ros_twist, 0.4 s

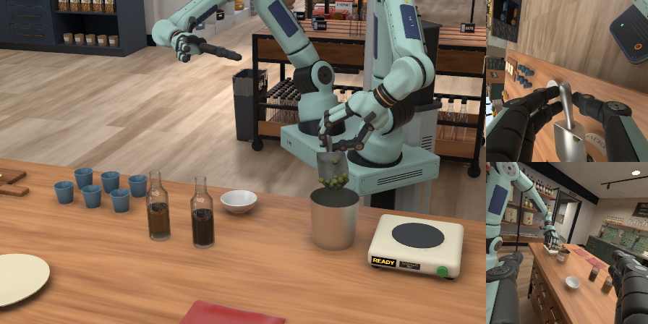R 541 -25 350, -14 99 -7, 97 16 20, 152, tips 0 -92 177, 15 90 178, -15 90 178. L 388 412 189, 49 -50 -72, -70 26 -66, 15, tips 0 18 176, 15 -21 178, -15 -17 177. Camera 1265 1776 804, -38 -84 -38, -91 42 -2

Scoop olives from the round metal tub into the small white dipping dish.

right_twist: {linear: {x: 0.000, y: 0.000, z: 0.000}, angular: {x: 0.00, y: 0.00, z: 0.00}}
right_gripper: {position: 0.152}
right_thumb: {thumb_x: 0.000, thumb_y: 0.000, thumb_z: 0.000}
right_index: {index_x: 0.000, index_y: 0.000, index_z: 0.000}
right_middle: {middle_x: 0.000, middle_y: 0.000, middle_z: 0.000}
left_twist: {linear: {x: 0.000, y: 0.000, z: 0.000}, angular: {x: 0.00, y: 0.00, z: 0.00}}
left_gripper: {position: 0.000}
left_thumb: {thumb_x: 0.000, thumb_y: 0.000, thumb_z: 0.000}
left_index: {index_x: 0.000, index_y: 0.000, index_z: 0.000}
left_middle: {middle_x: 0.000, middle_y: 0.000, middle_z: 0.000}
